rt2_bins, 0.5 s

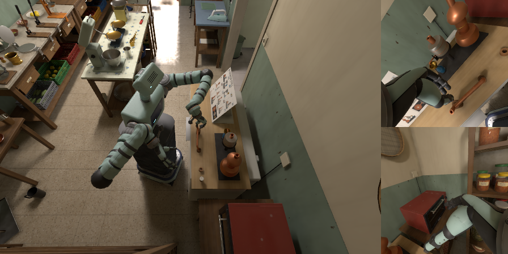R 362 -321 440, 73 30 -61, 39 -92 2, 81, tips 13 -10 103, 18 89 104, 3 90 105. L 391 32 234, -24 -4 -97, -93 -29 24, 10, tips 12 -28 104, 18 -51 106, 3 -50 106. Base. Camera 517 -632 1245, -15 53 -84, 95 33 4

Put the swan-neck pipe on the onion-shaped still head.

0 128 128 128 128 128 128 0 128 128 128 128 128 128 128 128 128 132 128 82 128 132 128 165 128 128 128 127 128 127 128 127 127 128 128 128
